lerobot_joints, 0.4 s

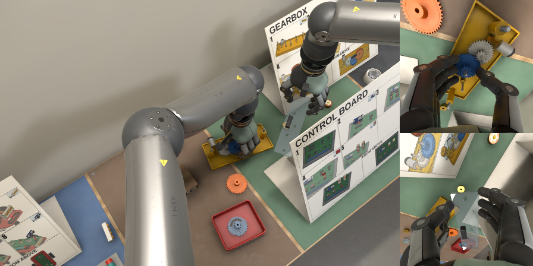R joints 98 24 -120 79 -68 12 -87, 598 -195 137, -3 -3 -100, -62 -78 4, 42, tips 0 -31 145, 23 29 146, 0 29 146, -23 29 146. L joints 84 0 -116 63 -64 6 7, 565 -5 40, -1 0 -100, 86 51 -1, 31, tips 0 26 145, 23 -21 146, 0 -23 146, -23 -21 147. Torso joints 813. Base. Camera 157 172 961, 45 -7 -89, -25 -97 -5
{"right_j1.pos": 98.0, "right_j2.pos": 24.5, "right_j3.pos": -119.6, "right_j4.pos": 78.9, "right_j5.pos": -67.5, "right_j6.pos": 12.2, "right_j7.pos": -86.9, "right_grip.pos": 34, "right_thumb_x.pos": 0.0, "right_thumb_y.pos": -31.2, "right_thumb_z.pos": 144.9, "right_index_x.pos": 23.0, "right_index_y.pos": 28.6, "right_index_z.pos": 146.3, "right_middle_x.pos": 0.0, "right_middle_y.pos": 28.8, "right_middle_z.pos": 146.1, "right_ring_x.pos": -23.0, "right_ring_y.pos": 29.2, "right_ring_z.pos": 146.4, "left_j1.pos": 83.5, "left_j2.pos": -0.1, "left_j3.pos": -116.0, "left_j4.pos": 63.2, "left_j5.pos": -63.6, "left_j6.pos": 5.8, "left_j7.pos": 6.9, "left_grip.pos": 25, "left_thumb_x.pos": 0.0, "left_thumb_y.pos": 25.9, "left_thumb_z.pos": 144.7, "left_index_x.pos": 23.0, "left_index_y.pos": -21.1, "left_index_z.pos": 146.4, "left_middle_x.pos": 0.0, "left_middle_y.pos": -23.3, "left_middle_z.pos": 146.5, "left_ring_x.pos": -23.0, "left_ring_y.pos": -20.6, "left_ring_z.pos": 146.8, "t1.pos": 813.0, "forward.pos": 0.0, "left.pos": 0.0, "turn_left.pos": 0.0}

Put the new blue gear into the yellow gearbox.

{"right_j1.pos": 98.0, "right_j2.pos": 24.5, "right_j3.pos": -119.6, "right_j4.pos": 78.9, "right_j5.pos": -67.6, "right_j6.pos": 12.3, "right_j7.pos": -87.0, "right_grip.pos": 22, "right_thumb_x.pos": 0.0, "right_thumb_y.pos": -10.6, "right_thumb_z.pos": 139.4, "right_index_x.pos": 23.0, "right_index_y.pos": 17.9, "right_index_z.pos": 143.7, "right_middle_x.pos": 0.0, "right_middle_y.pos": 16.2, "right_middle_z.pos": 143.0, "right_ring_x.pos": -23.0, "right_ring_y.pos": 17.4, "right_ring_z.pos": 144.3, "left_j1.pos": 83.7, "left_j2.pos": 0.0, "left_j3.pos": -115.9, "left_j4.pos": 63.4, "left_j5.pos": -63.7, "left_j6.pos": 5.8, "left_j7.pos": 7.0, "left_grip.pos": 21, "left_thumb_x.pos": 0.0, "left_thumb_y.pos": 22.9, "left_thumb_z.pos": 144.7, "left_index_x.pos": 23.0, "left_index_y.pos": -21.3, "left_index_z.pos": 146.3, "left_middle_x.pos": 0.0, "left_middle_y.pos": -22.5, "left_middle_z.pos": 146.5, "left_ring_x.pos": -23.0, "left_ring_y.pos": -20.6, "left_ring_z.pos": 146.5, "t1.pos": 813.0, "forward.pos": 0.1, "left.pos": 0.1, "turn_left.pos": 0.0}
